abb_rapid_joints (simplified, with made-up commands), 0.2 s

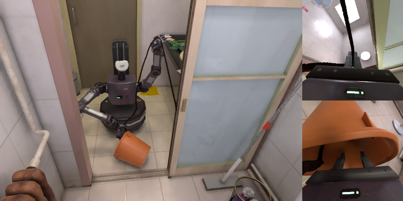R joints 81 36 -110 110 -21 -43 -115, 533 0 188, 66 35 -66, 74 -41 53, 48. L joints 152 22 -78 30 -39 -9 57, 569 267 1173, 89 -7 46, -17 87 47, 4. Torso joints 31. Camera 1818 22 1556, -82 13 -56, 13 99 4
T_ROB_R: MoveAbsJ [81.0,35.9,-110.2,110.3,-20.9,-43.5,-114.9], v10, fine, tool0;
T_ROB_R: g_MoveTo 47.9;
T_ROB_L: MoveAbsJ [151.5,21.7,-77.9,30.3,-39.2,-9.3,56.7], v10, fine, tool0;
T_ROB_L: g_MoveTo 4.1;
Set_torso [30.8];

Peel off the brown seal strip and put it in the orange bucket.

T_ROB_R: MoveAbsJ [81.7,40.4,-111.9,114.5,-18.9,-43.7,-116.9], v150, fine, tool0;
T_ROB_L: MoveAbsJ [151.6,21.7,-77.7,30.7,-38.6,-9.4,56.8], v30, fine, tool0;
T_ROB_L: g_MoveTo 0.0;
